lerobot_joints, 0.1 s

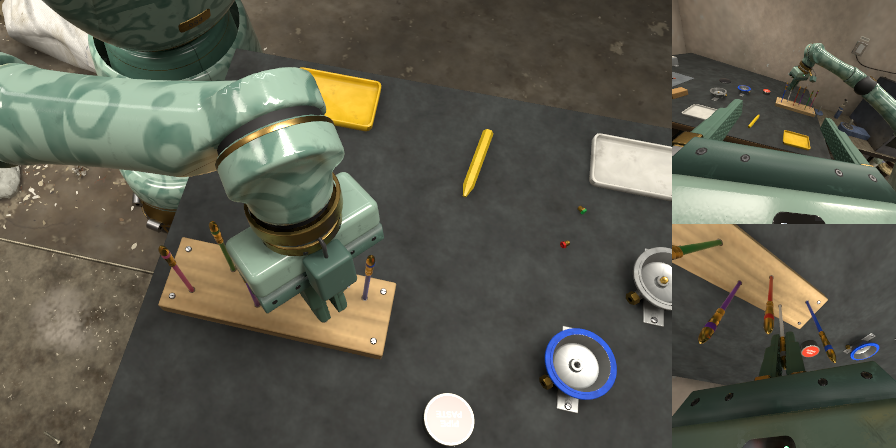R joints 130 18 -94 59 127 -107 77, 737 -152 107, 28 -1 -96, 5 100 0, 7. L joints -47 72 100 141 141 -35 173, 455 259 240, 67 -74 -10, -74 -67 6, 110. Torso joints 105. Camera 861 -239 627, -32 24 -92, 60 80 0
{"right_j1.pos": 130.2, "right_j2.pos": 18.5, "right_j3.pos": -94.5, "right_j4.pos": 58.8, "right_j5.pos": 126.8, "right_j6.pos": -106.7, "right_j7.pos": 76.9, "right_grip.pos": 6, "left_j1.pos": -47.3, "left_j2.pos": 72.4, "left_j3.pos": 99.8, "left_j4.pos": 141.1, "left_j5.pos": 140.6, "left_j6.pos": -35.4, "left_j7.pos": 172.8, "left_grip.pos": 100, "t1.pos": 105.2}

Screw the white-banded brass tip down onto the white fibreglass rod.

{"right_j1.pos": 134.9, "right_j2.pos": 12.5, "right_j3.pos": -105.8, "right_j4.pos": 53.1, "right_j5.pos": 133.3, "right_j6.pos": -108.7, "right_j7.pos": 107.0, "right_grip.pos": 5, "left_j1.pos": -47.2, "left_j2.pos": 72.4, "left_j3.pos": 100.1, "left_j4.pos": 141.1, "left_j5.pos": 140.7, "left_j6.pos": -35.6, "left_j7.pos": 173.0, "left_grip.pos": 100, "t1.pos": 104.2}
